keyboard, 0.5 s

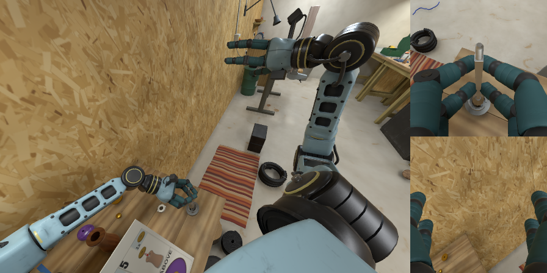R 113 111 444, -69 26 68, 71 42 56, 112, tips 19 -66 131, 19 66 131, -19 66 131, -19 -66 131. L -53 522 226, 82 57 -1, -1 0 -100, 0, tips 19 6 131, 19 -8 130, -19 -9 131, -19 9 131. Base. Camera 664, 0 68 73, 100 0 0

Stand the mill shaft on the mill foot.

L> d1 f13 w1
